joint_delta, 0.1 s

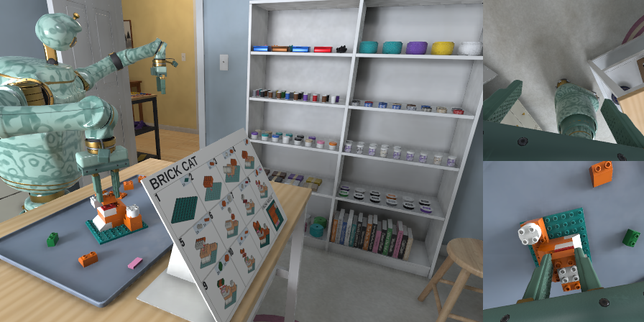R joints 107 97 -93 108 -127 112 35, 376 -533 109, 0 -1 -100, -87 -49 0, 30. L joints 139 61 -106 99 157 -130 98, 479 352 274, -1 0 -100, 23 -97 -1, 110. Torso joints 235. Base. Camera 568 -1284 462, 20 92 -34, 98 -20 2

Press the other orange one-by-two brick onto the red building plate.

R499504498505501496503470 B500500500
